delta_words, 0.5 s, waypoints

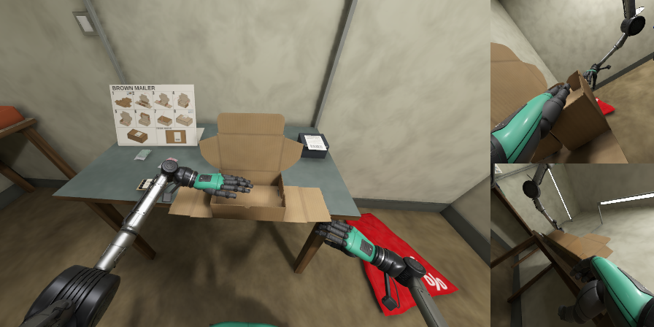R 271 570 262, -60 56 57, -59 -79 14, 60, tips 15 9 124, 21 84 125, 4 85 125, -13 85 122, -28 87 109. L -68 491 356, 46 88 -9, -89 46 -3, 28, tips 50 -106 74, 26 -144 97, 4 -153 101, -18 -145 97, -39 -120 89. Base. Camera 1299, 0 66 75, 100 1 0

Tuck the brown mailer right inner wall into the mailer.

R left 13 up 79 away 3 ccw 6 close 1t500500500i500500500m500500500r500500500l500501500 L down 10 near 1 tipright 1 open 1t500500500i500500500r500501501l499498497 B500500500
